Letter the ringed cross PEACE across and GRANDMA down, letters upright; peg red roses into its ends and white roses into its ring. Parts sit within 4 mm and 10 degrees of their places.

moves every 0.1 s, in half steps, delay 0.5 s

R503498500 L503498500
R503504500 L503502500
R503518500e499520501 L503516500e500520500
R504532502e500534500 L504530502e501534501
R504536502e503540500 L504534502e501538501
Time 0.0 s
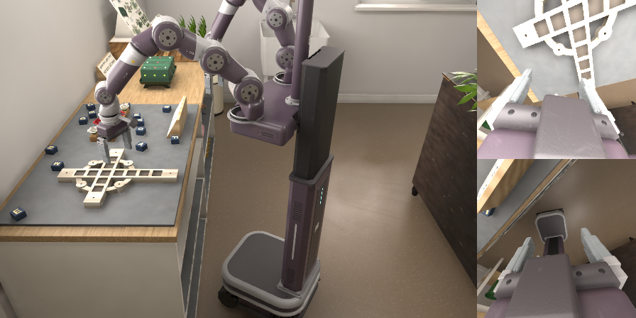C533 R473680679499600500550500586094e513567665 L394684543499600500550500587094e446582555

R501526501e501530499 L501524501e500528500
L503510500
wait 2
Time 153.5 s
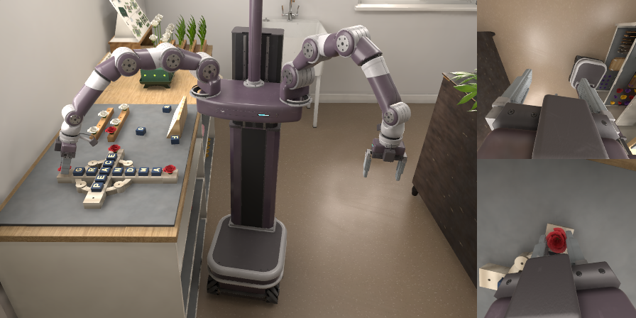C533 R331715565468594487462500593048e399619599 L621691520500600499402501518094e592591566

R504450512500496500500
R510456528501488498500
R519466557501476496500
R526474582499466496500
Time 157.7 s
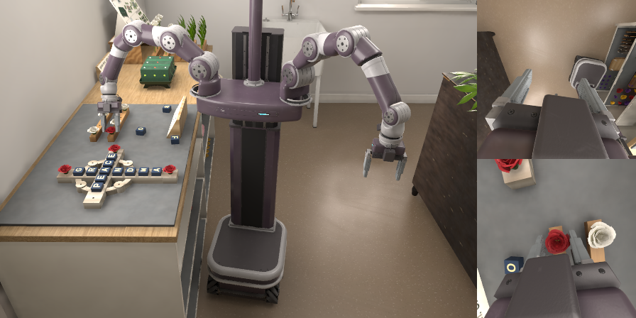C533 R356716642500591458400500501046e398610655 L621691520500600499402500518094e592591566

hold
hold
R502500501500500500497
R502500501500500500496
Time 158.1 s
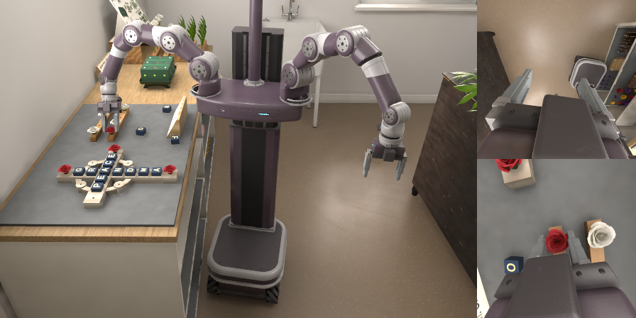C533 R356716642500591458400500501042e398610655 L621691520500600499402500518094e592591566

hold
hold
R500482500
R500464500
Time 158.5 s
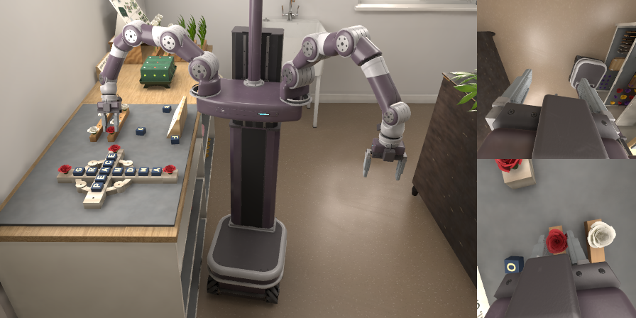C533 R356715642500591458400500501040e398610655 L621691520500600499402501518094e592591566

R500450500
R501446496
R504454476
R507468452
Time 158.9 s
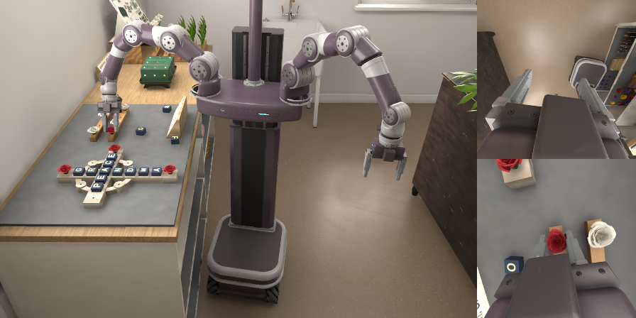C533 R357715642500591458400500501037e398610655 L621691520500600499402501518094e592591566

R511478423
R514484399
R515490383
R517492377500500500500
